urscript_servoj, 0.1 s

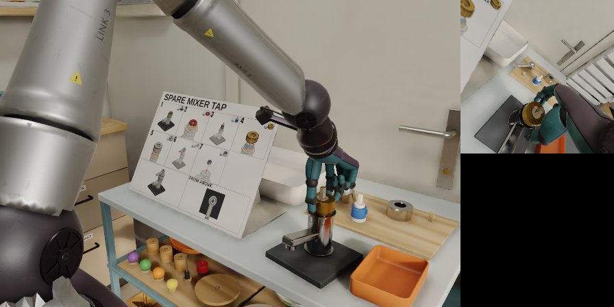R joints -22 34 -35 104 67 21 -59, 598 -24 127, -2 1 -100, 100 -3 -2, 60, tips 15 9 124, 24 84 125, 6 84 125, -10 40 65, -22 39 59. Torso joints 680. Base. Camera -39 -345 462, 71 62 -32, 66 -75 -1
servoj([-0.3790, 0.6018, -0.6069, 1.8097, 1.1671, 0.3725, -1.0217])
rq_move(97)
set_thumb([0.015, 0.009, 0.124])
set_index([0.024, 0.084, 0.125])
set_middle([0.006, 0.084, 0.125])
set_ring([-0.010, 0.040, 0.065])
set_little([-0.022, 0.039, 0.059])
set_torso([0.680])
set_base([0.000, 0.000, 0.0000])

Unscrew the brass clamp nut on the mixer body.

servoj([-0.7900, 0.8185, -1.0544, 1.7954, 0.9881, 0.4147, -0.2418])
rq_move(95)
set_middle([0.006, 0.084, 0.126])
set_ring([-0.010, 0.040, 0.066])
set_little([-0.022, 0.039, 0.060])
